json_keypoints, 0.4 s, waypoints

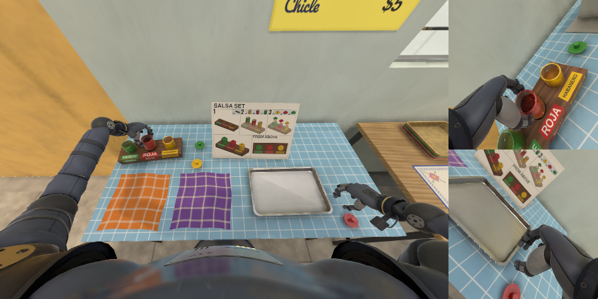R 295 -469 114, 1 0 -100, 96 27 1, 30, tips 15 24 125, 24 69 125, 6 70 126, -10 40 66, -22 39 60. L 612 406 110, 0 0 -100, -94 34 0, 48, tips 15 -14 124, 24 -78 125, 7 -75 125, -10 -42 56, -22 -42 51. Base. Head 0 55. Camera 123 0 719, 57 0 -82, 0 -100 0
{"right": {"points": [294.2, -469.8, 234.3, 271.0, -476.0, 114.1, 319.4, -462.4, 114.6], "thumb": [15.0, 24.0, 124.6], "index": [23.7, 69.0, 125.1], "middle": [6.3, 69.5, 125.6], "ring": [-9.8, 40.2, 66.2], "little": [-21.6, 39.3, 59.9]}, "left": {"points": [612.1, 405.9, 229.6, 580.3, 417.5, 109.6, 643.9, 394.2, 109.6], "thumb": [15.0, -14.2, 124.4], "index": [23.5, -78.3, 125.4], "middle": [6.6, -75.5, 125.2], "ring": [-10.4, -42.5, 56.1], "little": [-22.0, -41.7, 51.1]}, "base": [0.0, 0.0, 0.000], "head": [-0.002, 0.961]}

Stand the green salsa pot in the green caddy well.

{"right": {"points": [282.4, -488.8, 225.4, 259.2, -495.1, 105.2, 307.6, -482.5, 105.6], "thumb": [14.9, 23.9, 124.6], "index": [23.9, 69.5, 124.7], "middle": [6.3, 69.5, 125.7], "ring": [-9.8, 40.3, 66.1], "little": [-21.4, 39.4, 59.9]}, "left": {"points": [610.7, 405.7, 230.6, 586.3, 415.0, 110.5, 635.8, 396.9, 110.6], "thumb": [16.4, -31.6, 122.1], "index": [21.9, -66.7, 123.5], "middle": [6.6, -71.5, 125.2], "ring": [-10.6, -42.7, 55.8], "little": [-21.3, -40.9, 51.7]}}
